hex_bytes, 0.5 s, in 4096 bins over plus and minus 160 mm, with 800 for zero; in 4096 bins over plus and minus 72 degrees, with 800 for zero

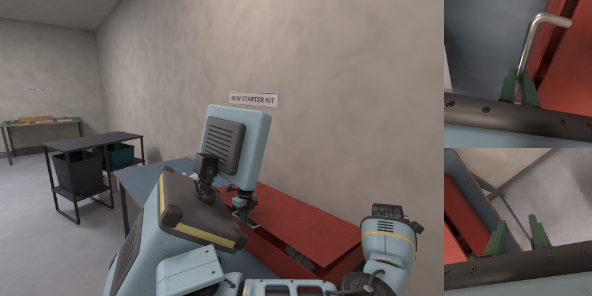R 552 547 588, 33 94 9, 28 -1 -96, 36. L 105 567 859, 1 100 -6, 79 3 61, 10. Base. Camera 1561, 0 26 97, 100 -1 0

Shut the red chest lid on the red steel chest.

800800800800800800ABC8147E59F084481A7FBFFF800800800
